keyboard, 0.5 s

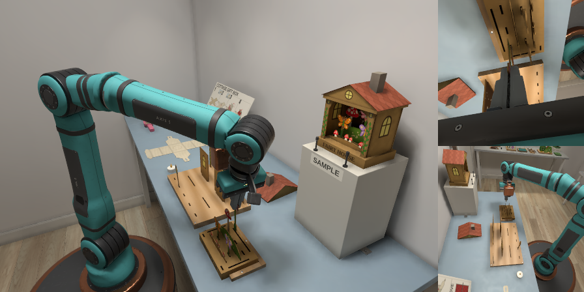R 29 442 560, -13 95 28, -91 0 -42, 1. Camera 587, -2 44 90, 100 3 0

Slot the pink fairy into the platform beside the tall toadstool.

> f18 x1
